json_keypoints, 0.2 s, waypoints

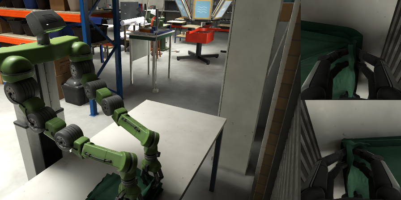R 678 -186 832, 7 2 -100, -100 -1 -7, 9, tips 18 -14 146, 18 10 144, -18 11 145, -18 -12 145. L 676 -5 831, 7 -2 -100, 100 1 7, 9, tips 19 15 146, 18 -11 144, -18 -12 145, -18 14 146. Base. Camera 1127 -829 1702, -45 80 -41, 87 49 1
{"right": {"points": [670.3, -189.0, 951.3, 692.5, -186.0, 832.5, 663.8, -186.2, 830.7], "thumb": [18.2, -14.3, 145.8], "index": [18.4, 10.4, 144.5], "middle": [-18.4, 11.3, 144.9], "ring": [-18.4, -12.4, 145.5]}, "left": {"points": [668.4, -2.5, 951.1, 691.0, -4.3, 832.3, 661.6, -4.7, 830.4], "thumb": [18.6, 14.7, 145.8], "index": [18.4, -10.8, 143.9], "middle": [-18.4, -12.0, 144.6], "ring": [-18.4, 13.6, 145.5]}, "base": [0.0, 0.0, 0.000]}

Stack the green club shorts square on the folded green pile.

{"right": {"points": [671.8, -188.2, 949.8, 705.2, -185.7, 832.1, 657.7, -186.0, 828.2], "thumb": [18.2, -24.3, 146.8], "index": [18.4, 25.4, 146.5], "middle": [-18.4, 25.3, 146.9], "ring": [-18.4, -25.4, 146.5]}, "left": {"points": [671.3, -2.6, 949.3, 705.3, -4.4, 831.6, 655.4, -5.0, 827.8], "thumb": [18.6, 25.7, 146.8], "index": [18.4, -26.8, 146.9], "middle": [-18.4, -26.0, 146.5], "ring": [-18.4, 25.6, 146.5]}, "base": [0.0, 0.1, 0.000]}
